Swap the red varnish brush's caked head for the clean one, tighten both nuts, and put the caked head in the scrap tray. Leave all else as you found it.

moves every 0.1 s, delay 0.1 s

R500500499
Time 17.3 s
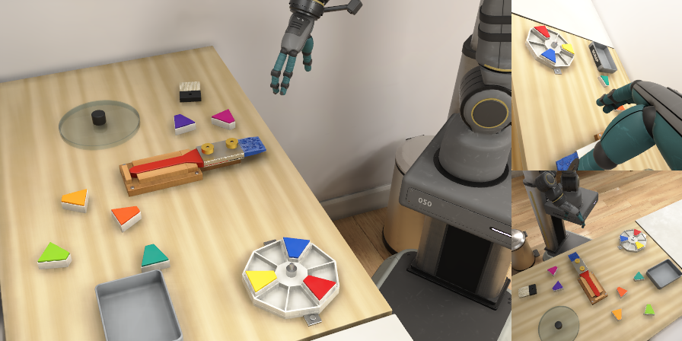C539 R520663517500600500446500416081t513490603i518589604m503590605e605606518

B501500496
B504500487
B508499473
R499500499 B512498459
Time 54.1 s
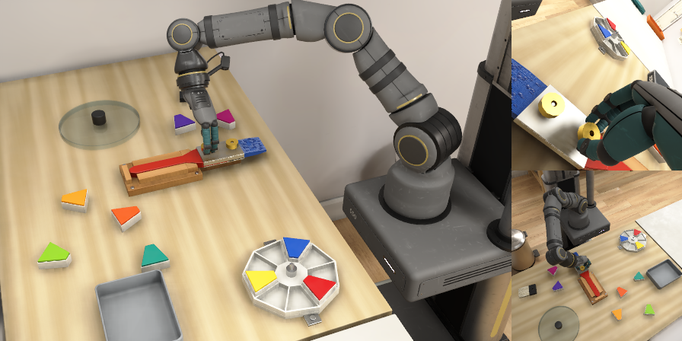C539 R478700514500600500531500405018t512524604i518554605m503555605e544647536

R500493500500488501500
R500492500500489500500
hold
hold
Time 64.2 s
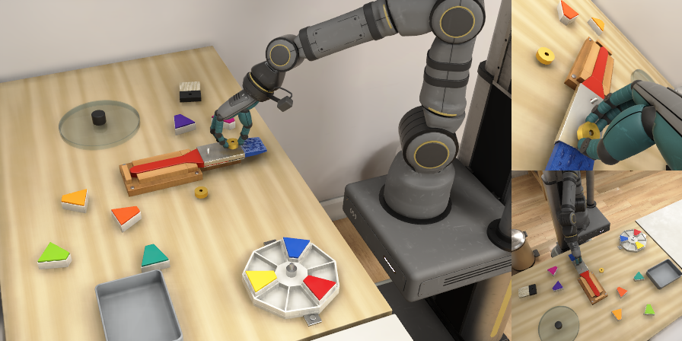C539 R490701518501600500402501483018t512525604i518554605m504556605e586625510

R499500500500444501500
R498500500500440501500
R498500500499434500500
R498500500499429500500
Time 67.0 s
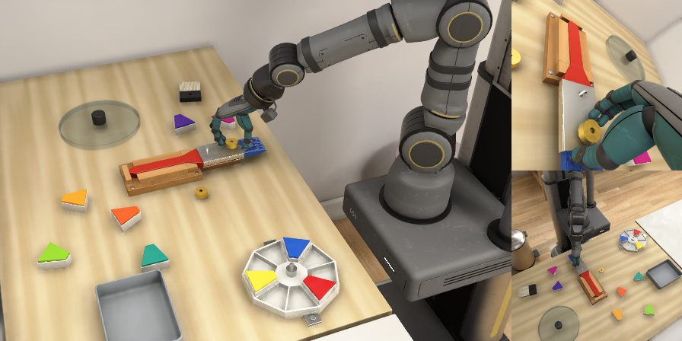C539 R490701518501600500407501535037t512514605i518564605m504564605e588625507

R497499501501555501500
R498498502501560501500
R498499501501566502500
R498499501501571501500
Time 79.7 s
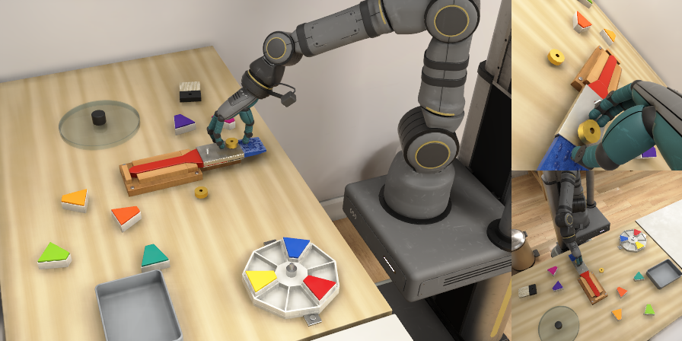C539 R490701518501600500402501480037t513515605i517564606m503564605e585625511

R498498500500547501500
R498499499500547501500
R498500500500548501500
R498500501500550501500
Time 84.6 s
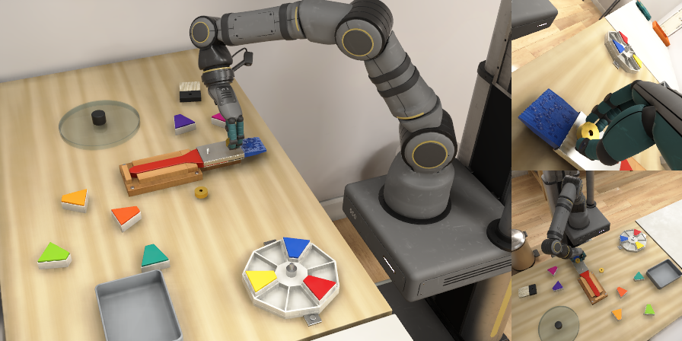C539 R490700518500600500532500405019t514524604i518555605m504556605e549636514

R501500499500536500500t499498500i500502499m500503500
R501500499500554500500t500498500i500503500m500503500
R500499499500566500500t500493500i500508500m500507500
R500499499500572500500m500505500
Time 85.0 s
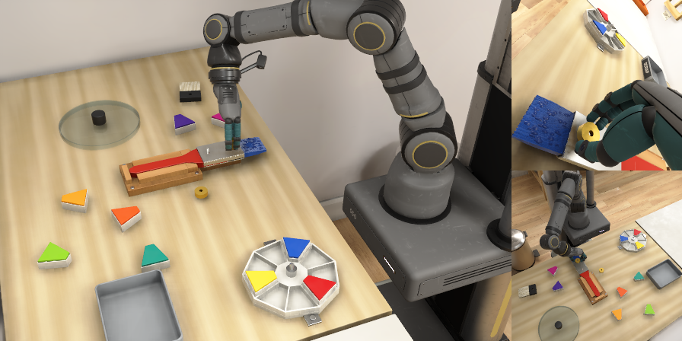C539 R490700518500600500507500400024t513522604i518557605m504558605e554633514

R500499500500573500500m500504500
R500500500499571500500t500497500
R500500500499566501500
R499500500500560501500
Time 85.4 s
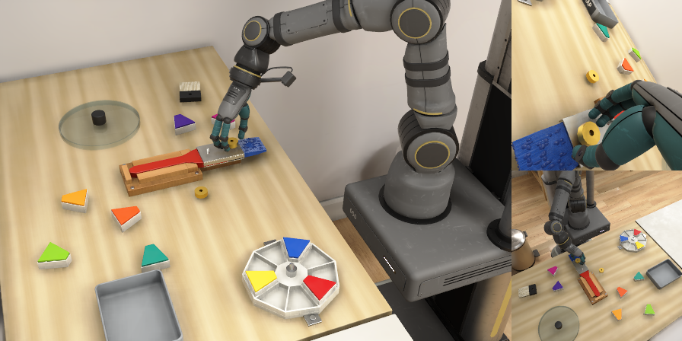C539 R490700518501600501430501429036t513515604i518564605m504564605e572626512

R499499500500555501500
R499499500500551501500
R498498500500549501500
R498498500500548501500
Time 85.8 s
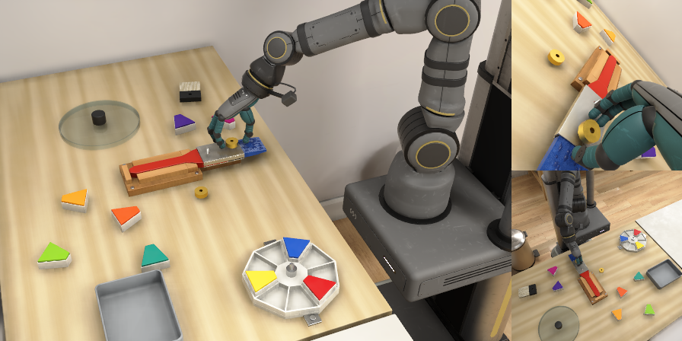C539 R490701518501600500402501480037t513515604i518564605m504564605e585625511

R498499499500548501500
R498499499500548501500
R498500500500548501500
R498499501500549501500
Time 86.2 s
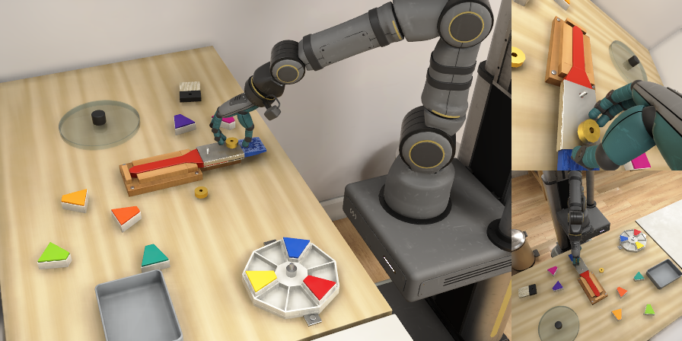C539 R490700518501600500405501530037t513515604i518564605m504564605e588625507

R498499501501553501500
R497499501501558501500
R497499501501564501500
R497499501501569501500
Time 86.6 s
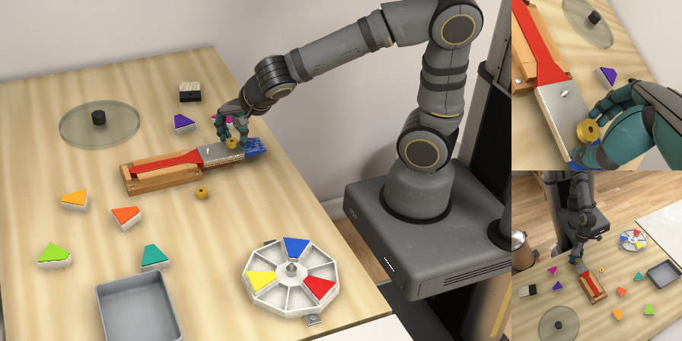C539 R490700518501600500429501570037t513515604i518564605m504564605e583625505

R498499501501573501500
R499499501501575501500
R500500501501571500500t500506500i499495500m500495500
R501500501501563499500t500511500i499489500m500489500
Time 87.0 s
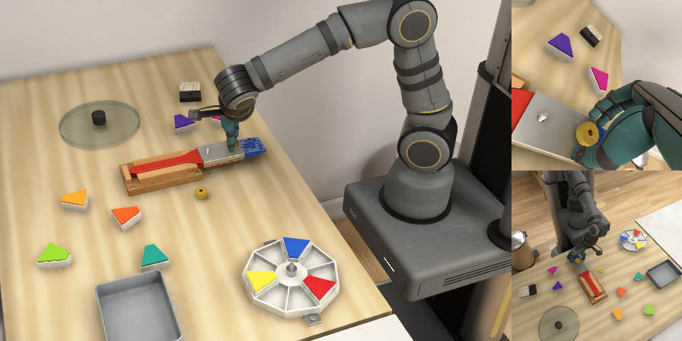C539 R489700518500600499496501600037t513515604i518564605m504564605e565628510

R501500501501547499500t500511500i500488500m500489500
R501500500501529499500t500503500i500498500m500499500
R500500500t501508498i500496498m500500499
Rt502514495i499493497m500498498
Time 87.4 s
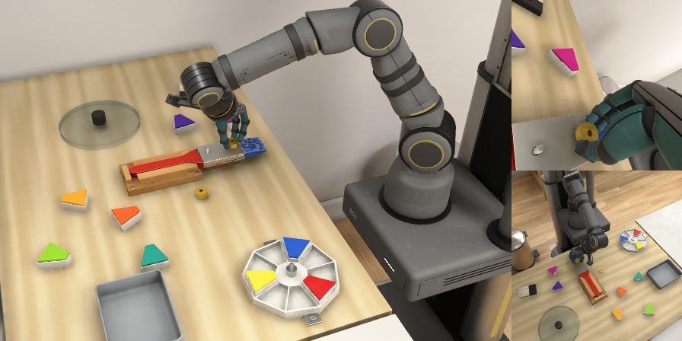C539 R489700518500600500551500586021t512522605i518556606m504555605e552634512

Rt502512497i499493498
Rt501509498
hold
R500499500500493500500
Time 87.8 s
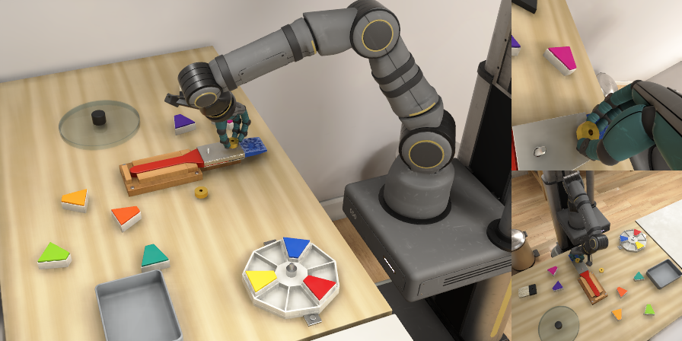C539 R489700518500600500554500584019t512524604i517556605m504556604e551634512

R500499500500480500500t502510497i500492498m500496499
R500499500500463500500
R500499500500447500500
R500499499500436500500
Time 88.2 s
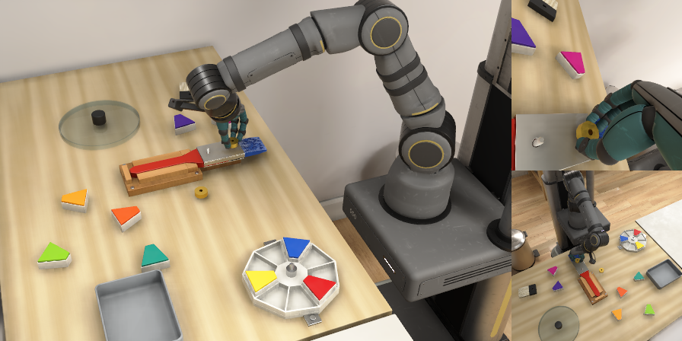C539 R489700518500600500535500594019t514525604i518556605m503555604e554633512

R501500499500430500500t499511497
R501500499500429500500
R501500499500431500500t499513496i499491497
R501500500500435500500t499514496i499489497m500496499
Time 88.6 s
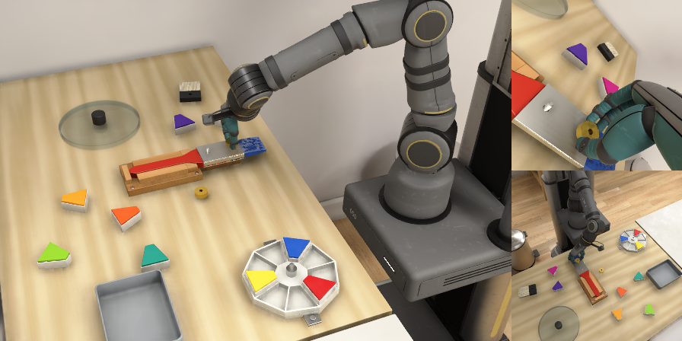C539 R489700518500600500464500593018t514525604i518556605m503555604e571626509

R501500500500440500500
R501499500500446500500
R500499500500450501500
R500500501500453501500
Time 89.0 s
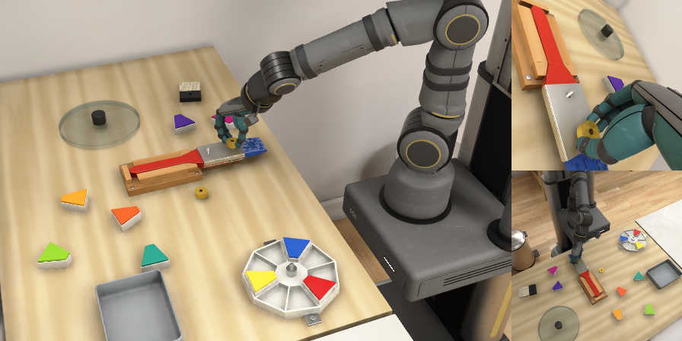C539 R490700518501600500415501553018t514526604i517556605m503556605e585625505

R500500501500454501500
R500500501500454501500
R500500501500454500500
R500500501499453500500
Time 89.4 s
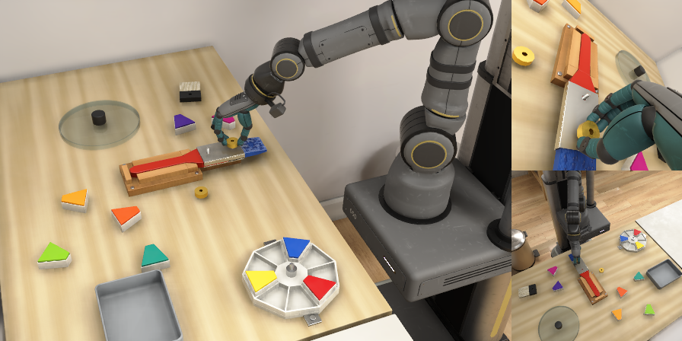C539 R490700518500600500401500513018t513526604i517556605m503556605e589625508

R499500500499453500500
R499500500499450500500
R498500500500447501500
R498500500500441501500
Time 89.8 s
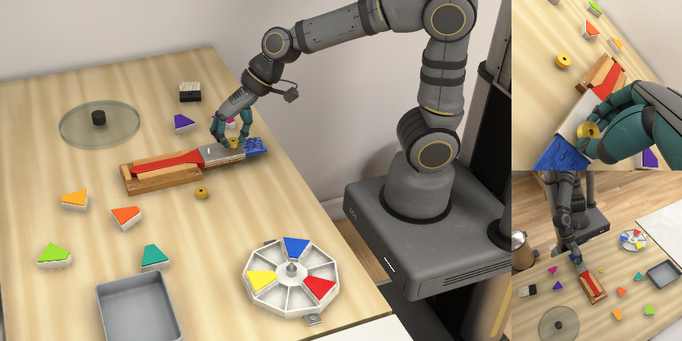C539 R490700518501600500406501465018t513525604i517556605m503556605e584625511

R499500501500435501500
R499500501500430500500
R499500501499428500500e437520508
R499500501499431499500
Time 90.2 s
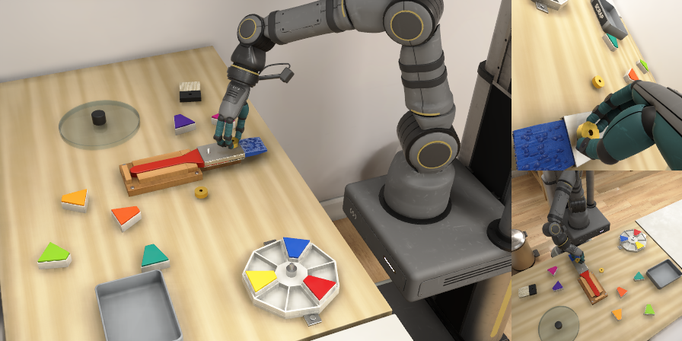C539 R490700518500600501455501411018t513525604i517555605m503555605e569627511

R499500501499439499500
R499500501499454499500
hold
R500500500500487500500
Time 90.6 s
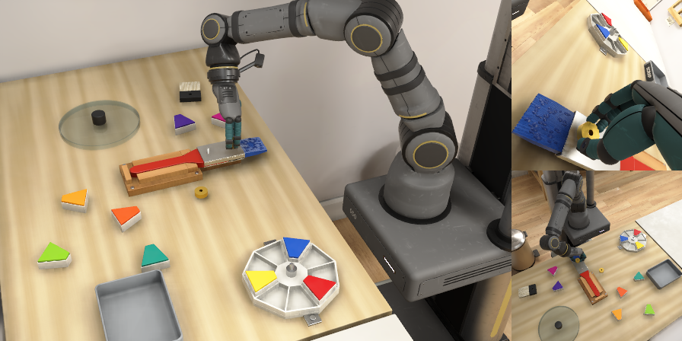C539 R490700519500600500516500401018t512525604i517555605m503555605e553634513

R500500500500496500500
hold
hold
R500499500500496500500
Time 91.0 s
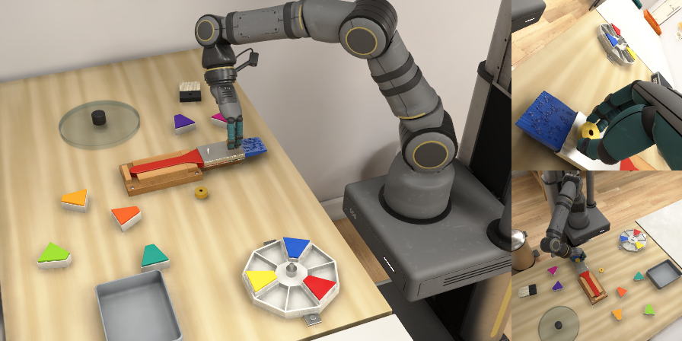C539 R490700519500600500523500403018t512525604i517555605m503556605e551635514

R500498500500492500500
R499496500500489500500
R499495500500488500500
R499493500500488500500
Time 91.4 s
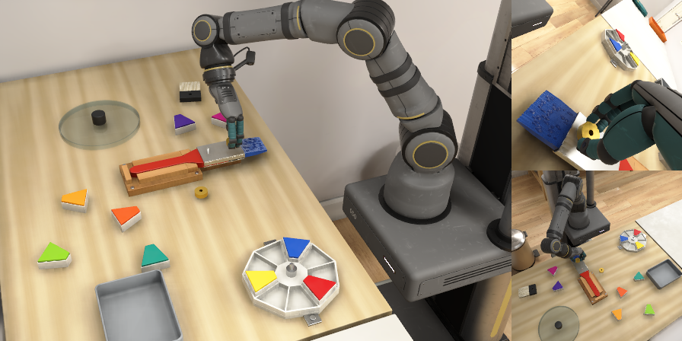C539 R490699519500600500530500405018t512525604i517555605m503556605e550635514

R500493500500489500500t500514496i500490497m501495498
R500494500
R500496500
hold
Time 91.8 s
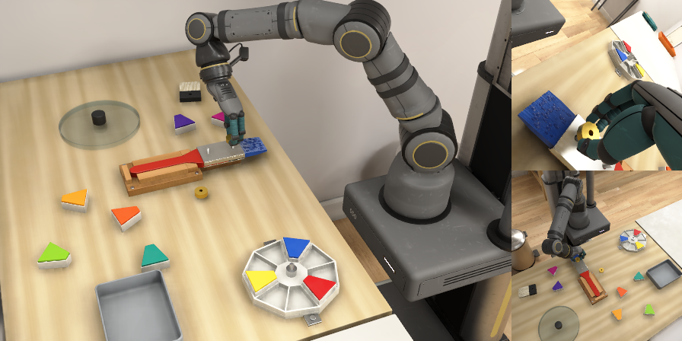C539 R490698518500600500540500408018t512525604i518555605m504556605e548636514

hold
hold
R499491496500505500500
R499485492500512500500
